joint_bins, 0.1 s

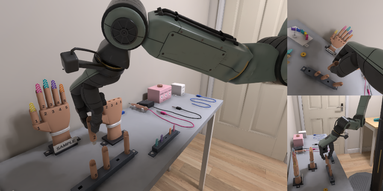R joints -87 33 75 -28 -83 48, 199 681 160, 1 1 -100, 80 60 2, 2, tips 20 40 148, 21 71 150, 8 53 77, -13 50 69. Torso joints 740. Base. Camera -157 622 349, 92 -21 -32, -23 -97 -2

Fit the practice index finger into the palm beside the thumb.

134 125 141 130 122 119 0 128 128 128 128 128 128 128 128 128 128 129 127 128 128 128 128
